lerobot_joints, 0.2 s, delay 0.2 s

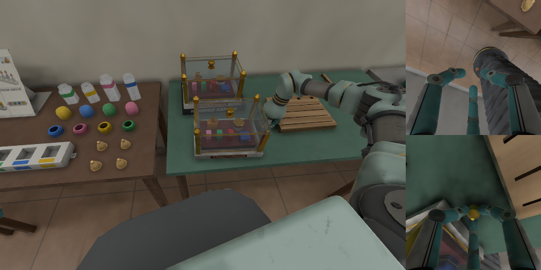R joints 67 61 -88 70 -109 78 -31, 498 -477 21, 3 14 -99, -96 -26 -7, 19, tips 0 -18 146, 16 9 146, -14 8 146. L joints 121 78 -107 138 -114 116 -27, 299 344 273, 0 0 -100, 67 -74 0, 34, tips 0 25 146, 21 -13 147, -22 -13 147. Torso joints 408. Base. Camera 93 -26 637, 58 -21 -79, -34 -94 0
{"right_j1.pos": 67.2, "right_j2.pos": 61.1, "right_j3.pos": -87.9, "right_j4.pos": 70.0, "right_j5.pos": -108.6, "right_j6.pos": 78.3, "right_j7.pos": -30.9, "right_grip.pos": 14, "right_thumb_x.pos": 0.0, "right_thumb_y.pos": -18.0, "right_thumb_z.pos": 145.7, "right_index_x.pos": 16.3, "right_index_y.pos": 9.0, "right_index_z.pos": 145.6, "right_middle_x.pos": -14.3, "right_middle_y.pos": 8.4, "right_middle_z.pos": 145.8, "left_j1.pos": 121.3, "left_j2.pos": 78.3, "left_j3.pos": -106.5, "left_j4.pos": 138.3, "left_j5.pos": -114.2, "left_j6.pos": 116.2, "left_j7.pos": -26.8, "left_grip.pos": 24, "left_thumb_x.pos": 0.0, "left_thumb_y.pos": 25.2, "left_thumb_z.pos": 146.3, "left_index_x.pos": 21.5, "left_index_y.pos": -12.6, "left_index_z.pos": 146.8, "left_middle_x.pos": -21.8, "left_middle_y.pos": -12.9, "left_middle_z.pos": 146.7, "t1.pos": 408.0, "forward.pos": 0.0, "left.pos": 0.0, "turn_left.pos": 0.0}

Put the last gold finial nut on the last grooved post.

{"right_j1.pos": 70.0, "right_j2.pos": 62.6, "right_j3.pos": -88.2, "right_j4.pos": 72.7, "right_j5.pos": -109.6, "right_j6.pos": 81.3, "right_j7.pos": -30.5, "right_grip.pos": 3, "right_thumb_x.pos": 0.0, "right_thumb_y.pos": -8.2, "right_thumb_z.pos": 141.5, "right_index_x.pos": 2.6, "right_index_y.pos": 1.7, "right_index_z.pos": 138.2, "right_middle_x.pos": -1.0, "right_middle_y.pos": 1.0, "right_middle_z.pos": 138.8, "left_j1.pos": 121.3, "left_j2.pos": 78.3, "left_j3.pos": -106.5, "left_j4.pos": 138.3, "left_j5.pos": -114.2, "left_j6.pos": 116.2, "left_j7.pos": -26.8, "left_grip.pos": 24, "left_thumb_x.pos": 0.0, "left_thumb_y.pos": 25.3, "left_thumb_z.pos": 146.2, "left_index_x.pos": 21.4, "left_index_y.pos": -12.6, "left_index_z.pos": 146.9, "left_middle_x.pos": -21.7, "left_middle_y.pos": -12.9, "left_middle_z.pos": 146.7, "t1.pos": 408.0, "forward.pos": 0.1, "left.pos": 0.2, "turn_left.pos": 0.0}
